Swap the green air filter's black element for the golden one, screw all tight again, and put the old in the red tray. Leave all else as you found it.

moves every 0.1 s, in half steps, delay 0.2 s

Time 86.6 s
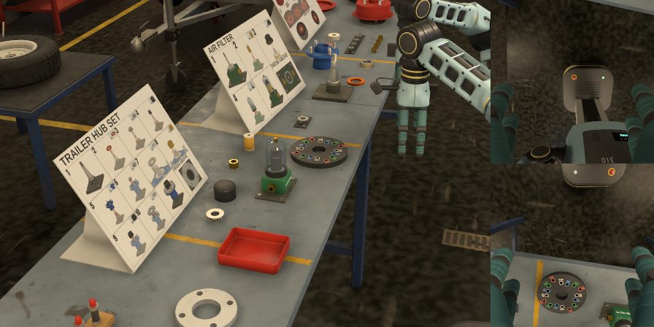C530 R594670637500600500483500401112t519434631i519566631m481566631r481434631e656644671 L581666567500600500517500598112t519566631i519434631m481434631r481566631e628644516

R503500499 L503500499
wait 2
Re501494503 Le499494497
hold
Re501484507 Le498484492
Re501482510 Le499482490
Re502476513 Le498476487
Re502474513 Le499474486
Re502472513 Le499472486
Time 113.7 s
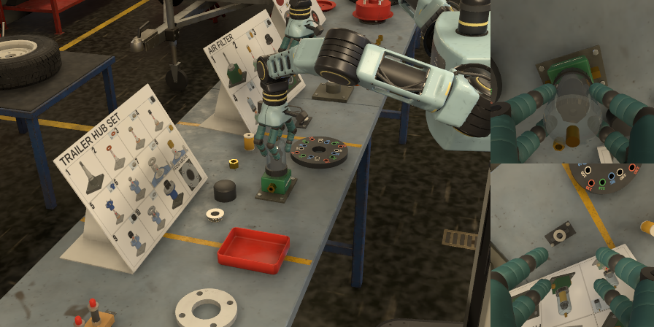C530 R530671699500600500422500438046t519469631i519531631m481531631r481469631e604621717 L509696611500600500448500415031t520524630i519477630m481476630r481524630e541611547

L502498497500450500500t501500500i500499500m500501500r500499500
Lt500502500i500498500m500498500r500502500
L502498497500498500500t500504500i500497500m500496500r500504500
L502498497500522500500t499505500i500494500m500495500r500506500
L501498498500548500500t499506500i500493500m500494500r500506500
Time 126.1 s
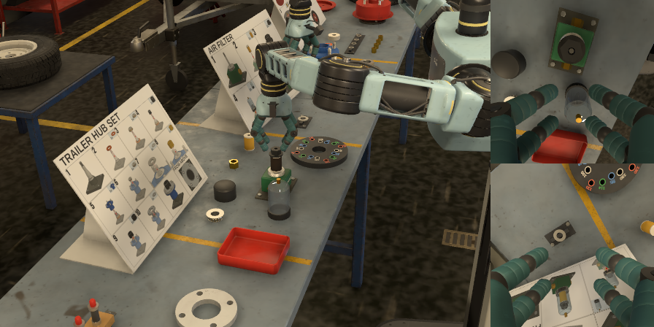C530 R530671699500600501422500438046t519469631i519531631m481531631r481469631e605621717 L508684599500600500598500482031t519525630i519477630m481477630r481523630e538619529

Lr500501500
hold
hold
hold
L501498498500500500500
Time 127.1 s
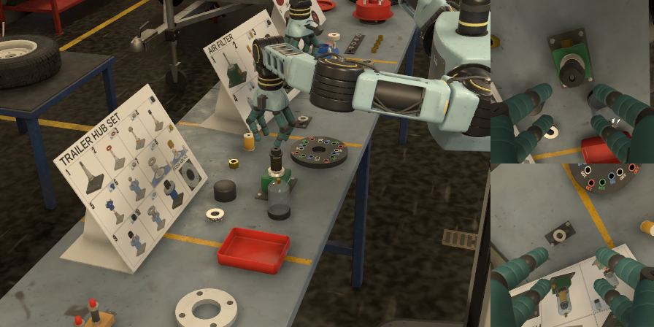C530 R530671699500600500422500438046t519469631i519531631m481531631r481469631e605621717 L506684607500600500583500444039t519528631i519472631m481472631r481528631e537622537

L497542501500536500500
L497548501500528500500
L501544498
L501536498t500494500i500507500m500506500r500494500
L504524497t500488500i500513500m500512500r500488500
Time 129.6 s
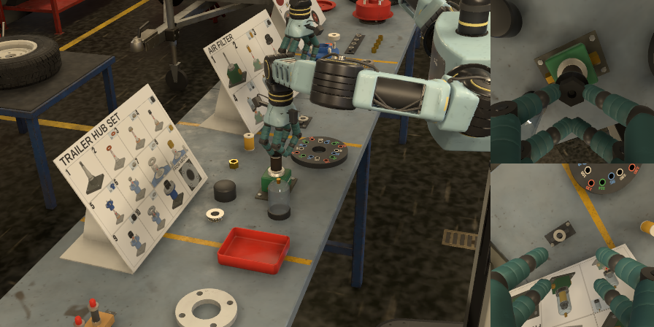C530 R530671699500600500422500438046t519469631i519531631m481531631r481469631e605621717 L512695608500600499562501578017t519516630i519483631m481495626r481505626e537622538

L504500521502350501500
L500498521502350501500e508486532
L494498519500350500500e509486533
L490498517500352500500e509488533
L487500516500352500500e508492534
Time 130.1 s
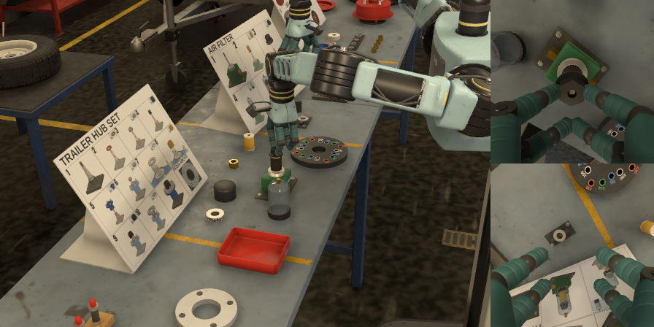C530 R530671699500600500422500438046t519469631i519531631m481531631r481469631e604621717 L513695613500600500463500593017t519516630i519483631m481495626r481505626e538619543

L482500511502350501500
L481498505502350501500
L481498501502350501500
L479500497500350500500
L480500491499350502500
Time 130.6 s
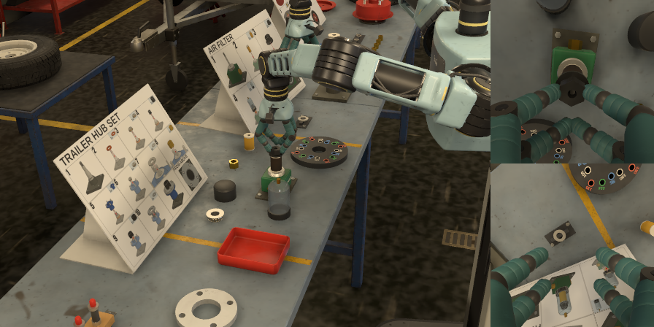C530 R530671699500600500422500438046t519469631i519531631m481531631r481469631e605621717 L509695615501600500401501514017t519517630i519483631m481495626r481505626e540616548

L482500488499350502500
L485498482499350502500
L488498480500350500500
L491498479502362501500
L496498482502384501500e509478505
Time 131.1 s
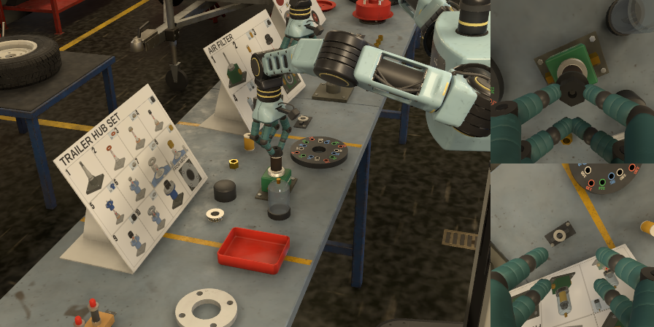C530 R530671699500600500422500438046t519469631i519531631m481531631r481469631e605621717 L505695614500600500439500421017t519517630i519483631m481495626r481505626e541614551

L499500486500416500500t500488496i500520492m500511494r500489494
L500500491500450500500t500501500i500501500m500501500r500499500
Lt500502500i500498500m500498500r500502500
L501500498499498502500t500504500i500496500m500496500r500504500
L502500501499522502500t500507500i500492500m500489502r500512502
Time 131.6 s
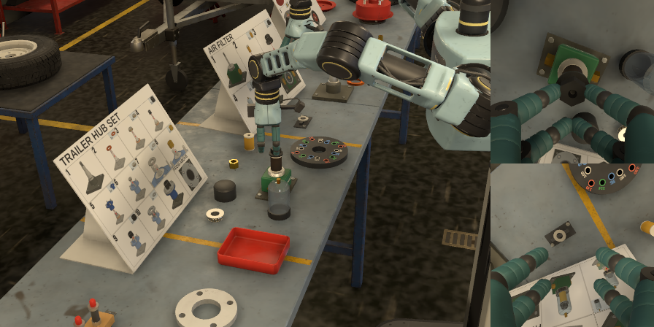C530 R530671699500600500422500438046t519469631i519531631m481531631r481469631e605621717 L504695611500600500501500400020t519519630i519482631m481494627r481506627e543610551

L503498504500548500500t500508500m500486503r500514503
L506498510500580500500t500504500m500487503r500514503
L508498514500608500500m500490502r500510502
L513500514500628500500t500499501m500494502
L515500515500638500500m500496501
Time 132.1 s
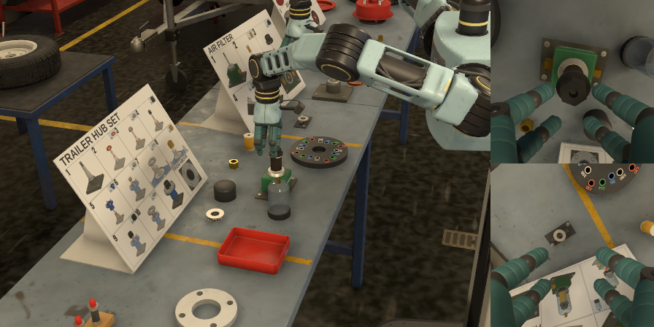C530 R530671699500600500422500438046t519469631i519531631m481531631r481469631e604621717 L504695612500600500474500404036t519527630i519475631m481479629r481521630e542611551

L518498512500640500500r500502501
L522498510500642500500
L525498505500642500500
L525500500500644500500
L524500495500642500500
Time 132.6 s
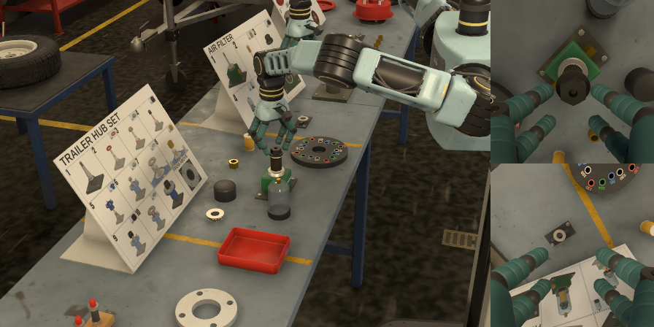C530 R530671699500600500422500438046t519469631i519531631m481531631r481469631e604621717 L507695615500600500406500467036t519526631i519474631m481475631r481526631e541615550

L523500492500642500500
L521500487501642498500
L519498483501644498500e494508478
L518498480501644498500
L513498477500644500500
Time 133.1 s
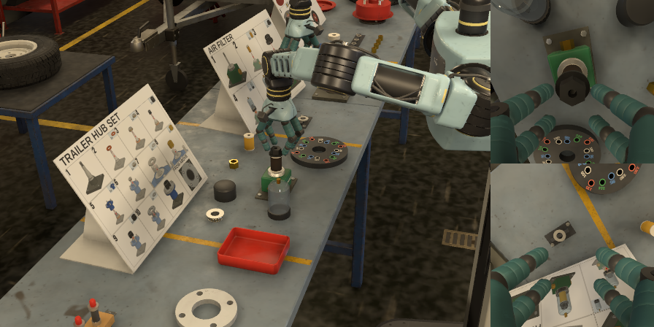C530 R530671699500600500422500438046t519469631i519531631m481531631r481469631e604621717 L512695615500600500422500562036t519526631i519474631m481474631r481526631e539618547

L508500477500642500500
L503500474500642500500
L499500477500642500500
L495500476500642500500
L492498477500634500500
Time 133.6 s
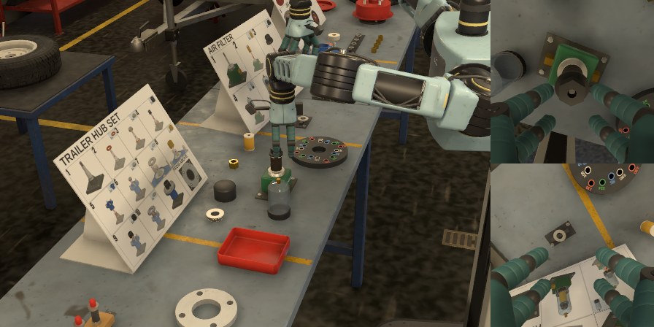C530 R530671699500600500422500438046t519469631i519531631m481531631r481469631e604621717 L513695611500600500511500599036t519526631i519474631m481474631r481526631e538620541

L492498482500618500500e497510489
L493498487500590500500t500489500i500511500m500511500r500489500
L495500493500556500500t500494498i500509498m500509498r500491498
L498500495500530500500t500496500i500503500m500503500r500496500
Lt500495500i500499500m500504500r500495500
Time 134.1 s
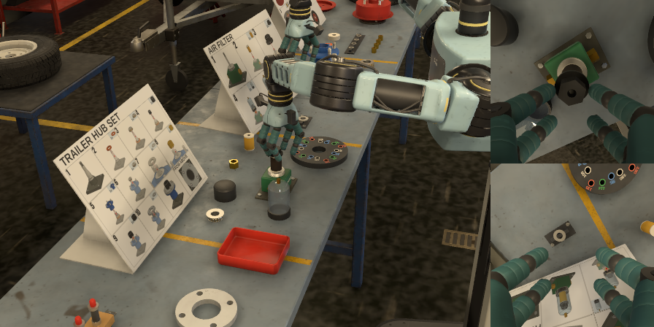C530 R530671699500600500422500438046t519469631i519531631m481531631r481469631e605621717 L512695607500600500581500559026t519521631i519478631m481479631r481521631e537622537

Lt500501501m500502501r500497501
Lt500502500m500503501r500496500
Lt500494498i500509498m500507498r500492497
Lt500483494i500523491m500520491r500479490
L503498499500494500500t500475488i500534481m500531481r500469481
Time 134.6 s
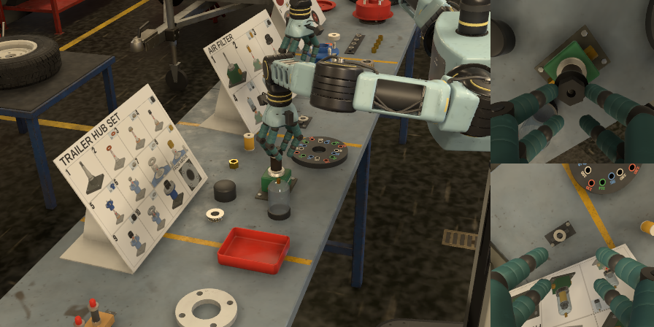C530 R530671699500600500422500438046t519469631i519531631m481531631r481469631e605621717 L512695607500600500586500552024t519520631i519479631m481484631r481515631e537623536

L504498500500472500500t500476488i500535480m500526483r500474483
L509498505500442500500t500477489i500533482m500521487r500480487
L511498509500406500500t500479490i500531484m500519489r500482489
L513498514500380500500t500479491i500530485m500518490r500483490
L511498518502364501500t500480491m500517490e505482524
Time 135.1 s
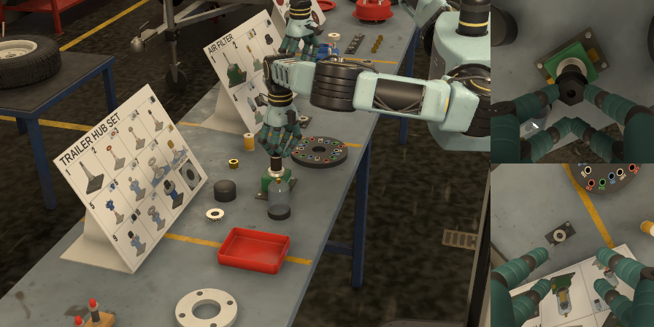C530 R530671699500600500422500438046t519469631i519531631m481531631r481469631e604621717 L512695608500600500574500567018t519516630i519482630m481494627r481504626e537622537

L507498520502356501500i500529486r500484491
L503498520502354501500t500481492i500528486m500516491
L498498520500354500500r500485491
L495498518500354500500i500527487
L490498517500354500500
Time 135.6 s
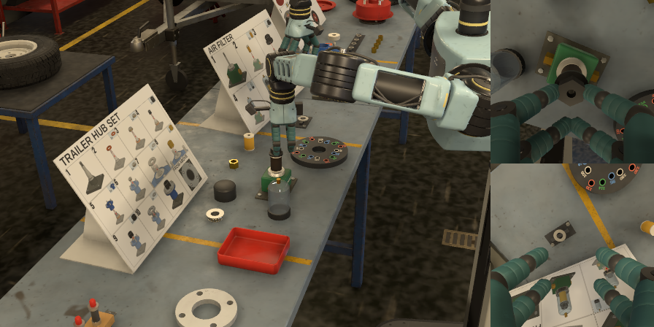C530 R530671699500600500422500438046t519469631i519531631m481531631r481469631e604621717 L514695612500600500488500599018t519516630i519482630m481494627r481504626e538619541

L488498514499352502500
L485498510499352502500t500482492m500515492r500486492
L483498506499354502500e510488526
L481498501500354500500e510488524
L481498496502354501500
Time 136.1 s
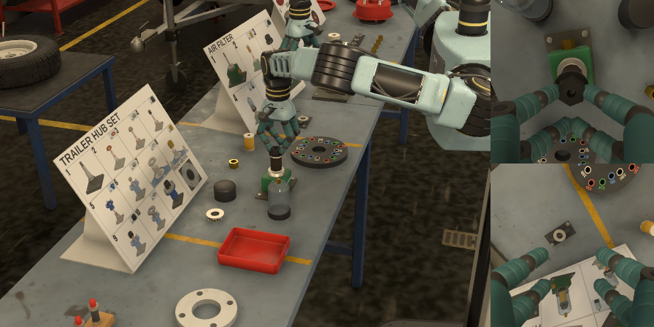C530 R530671699500600500422500438046t519469631i519531631m481531631r481469631e604621717 L511695615500600500409500540018t518516630i519482630m481494627r481505626e539618547

L482498492502352501500
L484498489500352500500
L485498485500352500500
L487498482500354500500
L491498479500358500500
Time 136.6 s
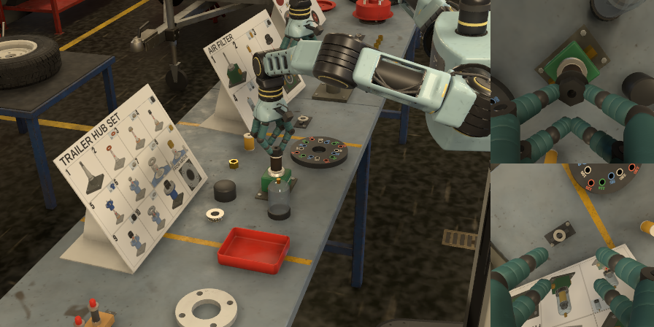C530 R530671699500600500422500438046t519469631i519531631m481531631r481469631e605621717 L506695615500600500418500442018t518516630i519482630m481494627r481505626e541615550

L497498480500376500500
L500498484500398500500t500486495i500520492m500511495r500489495
L501498489500434500500t500495499i500507498m500504499r500496499
L504498493500464500500t500501500i500499500m500499500r500501500
L504498497500490500500t500503500i500497500m500497500r500503500
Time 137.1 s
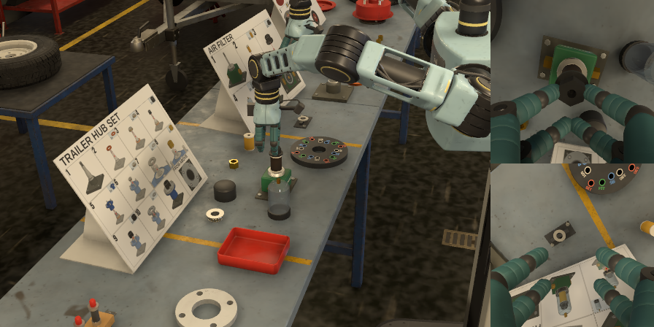C530 R530671699500600500422500438046t519469631i519531631m481531631r481469631e605621717 L504695611500600500493500400018t518517630i519482630m481493627r481505627e542612550

L503498499500508500500t500505500i500495500m500495500r500505500
L503498504500536500500t500509500i500491500m500487502r500514502
L503498506500562500500t500508500i500495500m500486502r500516503
L507500513500596500500t500503500m500488502r500514503
L510500515500624500500m500492502
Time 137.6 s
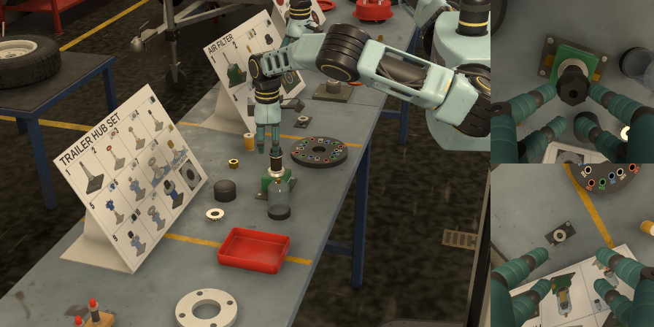C530 R530671699500600500422500438046t519469631i519531631m481531631r481469631e605621717 L504694611500600500492500400033t518525631i519475631m481485629r481514628e542611550

L515500515500640500500r500505501e494520506
L517500514502648501500
L521498512502650501500
L524498506500650500500m500499500
L527500501500650500500
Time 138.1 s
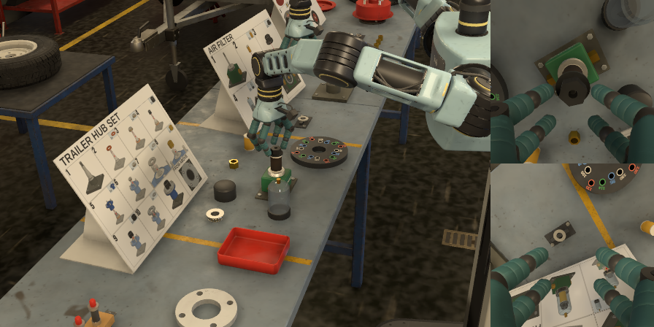C530 R530671699500600500422500438046t519469631i519531631m481531631r481469631e604621717 L506695615500600500418500443036t518526631i519474631m481475631r481525631e541615551

L525500496500650500500
L525498491500650500500
L523498488500650500500
L520498484500650500500
L518500480500652500500e493510476
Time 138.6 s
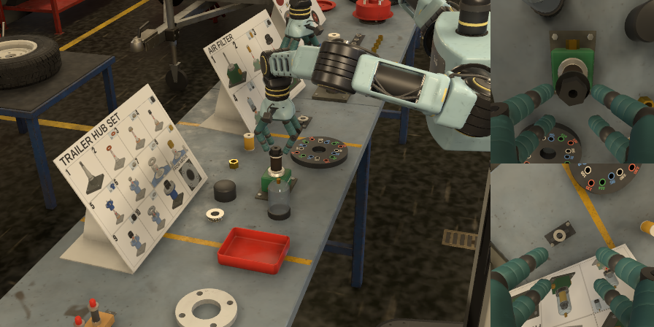C530 R530671699500600500422500438046t519469631i519531631m481531631r481469631e604621717 L511695615500600500410500544036t518526631i519474631m481474631r481526631e539617547

L514500476500652500500e493510476
L507500474500650500500e494510474
L503498474500650500500
L499498474500650500500
L493498476498650499500
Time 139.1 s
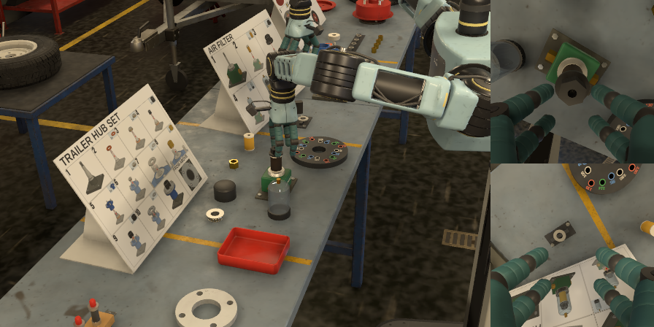C530 R530671699500600500422500438046t519469631i519531631m481531631r481469631e604621717 L514695611500600500495500600036t518526631i519474631m481474631r481526631e538619542

L489500478498650499500
L483500481500652500500
L481500485500652500500
L479500488500652500500e497518498
L481498494500648500500e498512503
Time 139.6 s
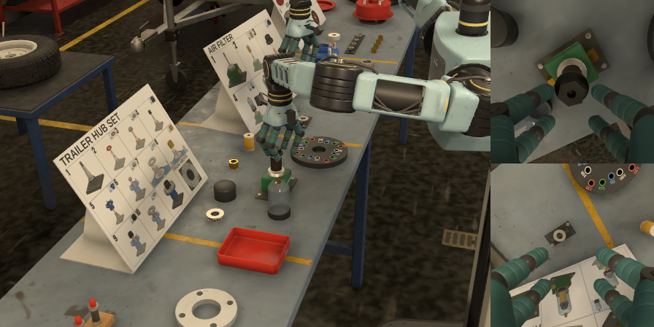C530 R530671699500600500422500438046t519469631i519531631m481531631r481469631e605621717 L511695607500600500585500553036t518526631i519474631m481474631r481526631e537623537

L481498496500630500500
L486498501500608500500t500494500i500505500m500506500r500495500
L490500501500574500500t500496500i500503500m500504500r500497500
L496500500500544500500t500490497i500515496m500516495r500485496
Lt500495500i500504500m500505500r500496500
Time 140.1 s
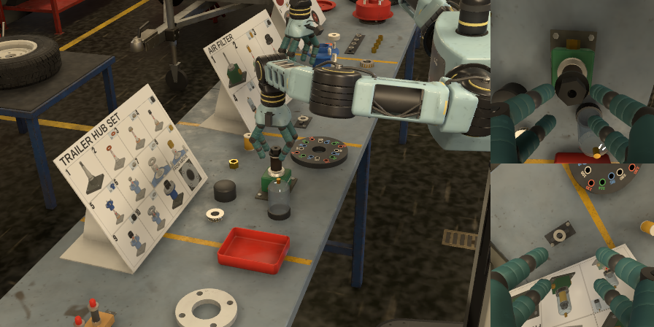C530 R530671699500600500422500438046t519469631i519531631m481531631r481469631e605621717 L507694607500600500593500464031t518523631i519476631m481476631r481524631e537625536

Li500503501m500503501r500497501
Lt500503501i500497501m500500502r500499502
Lm500502501r500497501
Lt500490497i500514495m500513495r500487495
Lt500479492i500529487m500526486r500475487
